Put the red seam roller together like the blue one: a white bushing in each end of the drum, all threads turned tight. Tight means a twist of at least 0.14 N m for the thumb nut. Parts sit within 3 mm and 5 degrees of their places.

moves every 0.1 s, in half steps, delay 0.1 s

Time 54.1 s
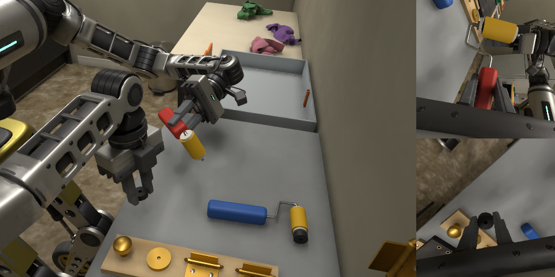C537 R477613361512599495557497582027e438574301 L489604400444533424452412497028e463603483

R513442514491466488500e510448503
R513442514492466486500e505446503
R514440512494466487500
R513440514493468489500
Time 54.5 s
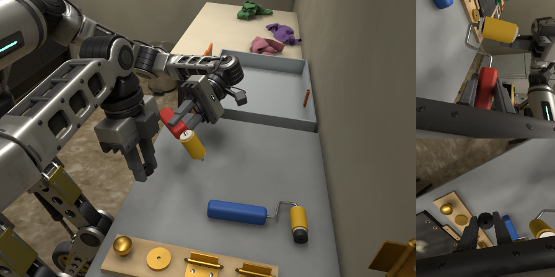C537 R480601364524597493534498594027e440562302 L489604400444533424452412497028e463603483

R514444515493468489500
R515446518492468486500
R517450522492468486500
R522458526492466486500
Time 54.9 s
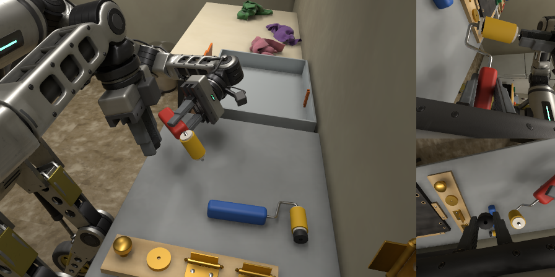C537 R483590367532594495513501599027e441555304 L489605400444533424452412497028e463602483

R527470534494466487500
R530480540494468487500
R532488544493470489500
R531496543494474490500
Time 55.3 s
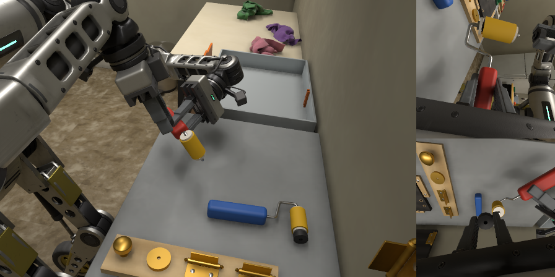C537 R489582375543590499486508599027e444552309 L489605400444533424452412497028e463602483

R526500536496478491500
R519500527497484494500
R510500515498492496500
hold
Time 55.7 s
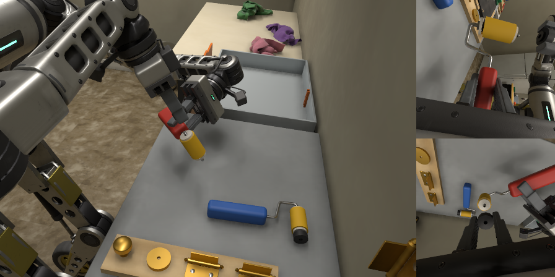C537 R494582383548588503472512595027e447551314 L489605400444533424452412497028e463602483

R500498500
hold
hold
hold
R498516496
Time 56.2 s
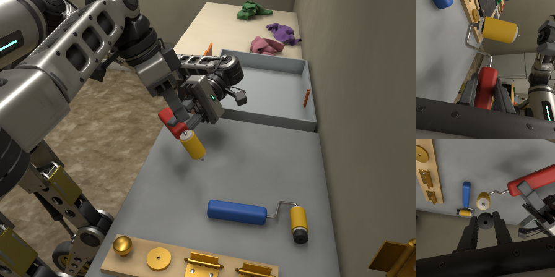C537 R495582383548588503472512595027e447551314 L489605400445533424452412497028e463602483

R495530493501498498500
R495530493
R498522496
R501516498
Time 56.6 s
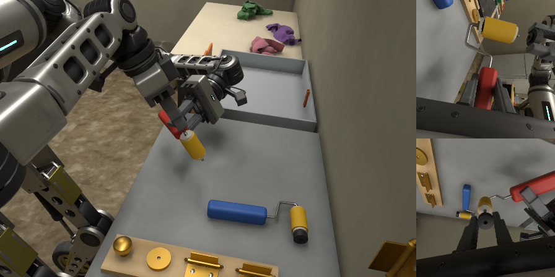C537 R494587382549587504471512595027e446554312 L489605400445533424452412497028e463602483

R503512499
R504510500
R506508501
R504508500
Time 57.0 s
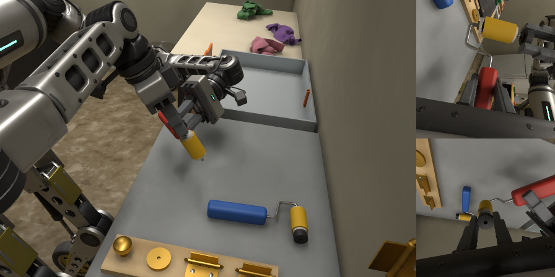C537 R494590381549587504471512595027e446555312 L489605400445533424452412497028e463602483

R504508500
R504508500
R504508500
hold
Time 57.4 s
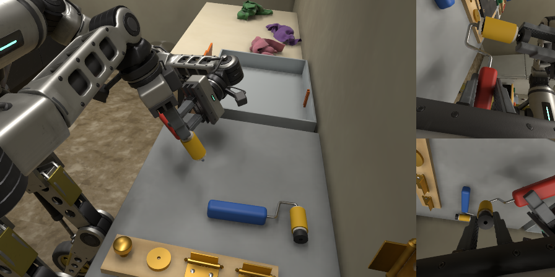C537 R496591382549587504471512595027e447556312 L490605400445534424452412496028e463602483

hold
hold
R497498501
R494492499
hold
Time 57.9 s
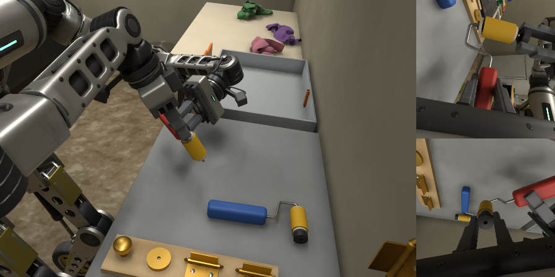C537 R496591382549587504471512595027e447556312 L489605400445534424452412495028e463602483

hold
R500502500
R498504499
R499502497
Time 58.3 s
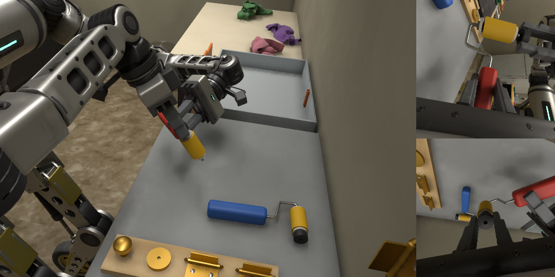C537 R495590381549587504471512595027e446556312 L489605400444533424452412497028e463602483

R502500497
R505498499
hold
R502500504
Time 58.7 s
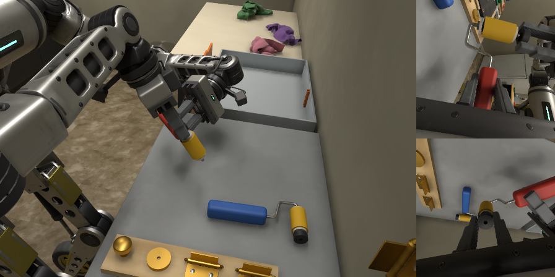C537 R495591381549587504471512595027e446556312 L489605400445533424452412496028e463602483

R501500505
hold
R498502503
R496502502
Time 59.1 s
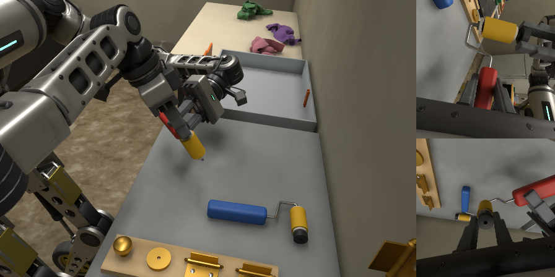C537 R496590382549587504471512595027e447556312 L489605400444533424452412497028e463602483

R495502501
R497502498
R498502496
R500502496
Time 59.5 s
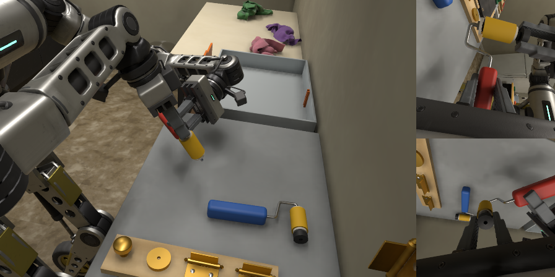C537 R495591382549587503471512595027e446556312 L489605400444533424452412497028e463602483

hold
R503504499
R503506502
hold
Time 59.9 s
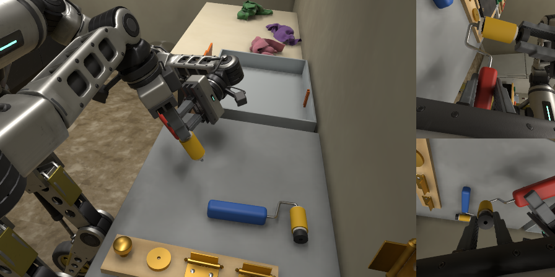C537 R495591381549587504471512595027e446556312 L489605400444534424452412497028e463602483

hold
hold
R500500500522540501500
R500500500544580504500
